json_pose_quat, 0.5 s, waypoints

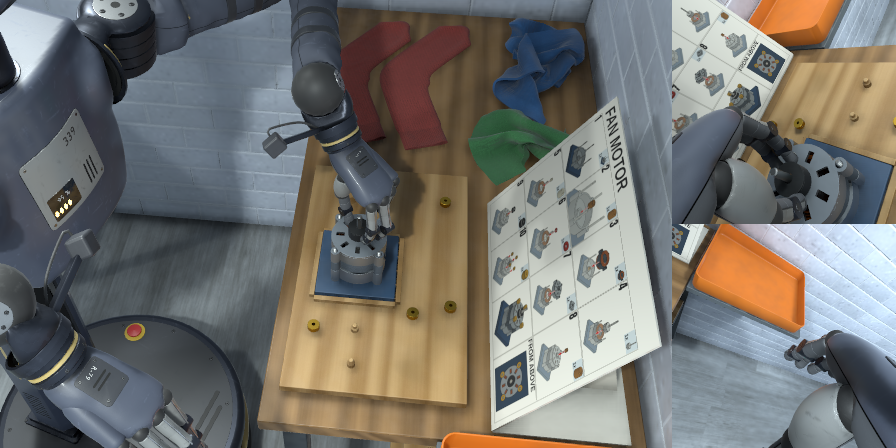R 404 -271 277, 0 0 -100, 100 0 0, 96, tips 15 -12 123, 21 106 124, 4 106 125, -13 107 122, -28 104 102. L 468 185 120, 0 -2 -100, -92 38 0, 26, tips 15 -25 124, 24 -66 125, 7 -65 125, -10 -43 56, -22 -42 51. Camera 721 -523 1049, -24 58 -78, 92 38 0
{"right": {"position": [0.404, -0.271, 0.277], "rotation": [0.000, -0.707, -0.707, 0.000], "gripper": 0.096, "thumb": [0.015, -0.012, 0.123], "index": [0.021, 0.106, 0.124], "middle": [0.004, 0.106, 0.125], "ring": [-0.013, 0.107, 0.122], "little": [-0.028, 0.104, 0.102]}, "left": {"position": [0.468, 0.185, 0.120], "rotation": [0.006, 0.556, -0.831, 0.007], "gripper": 0.026, "thumb": [0.015, -0.025, 0.124], "index": [0.024, -0.066, 0.125], "middle": [0.007, -0.065, 0.125], "ring": [-0.010, -0.043, 0.056], "little": [-0.022, -0.042, 0.051]}}

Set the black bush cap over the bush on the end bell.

{"left": {"position": [0.468, 0.185, 0.117], "gripper": 0.011, "thumb": [0.017, -0.036, 0.121], "index": [0.023, -0.061, 0.123], "middle": [0.006, -0.060, 0.123], "ring": [-0.010, -0.044, 0.055], "little": [-0.021, -0.041, 0.052]}}
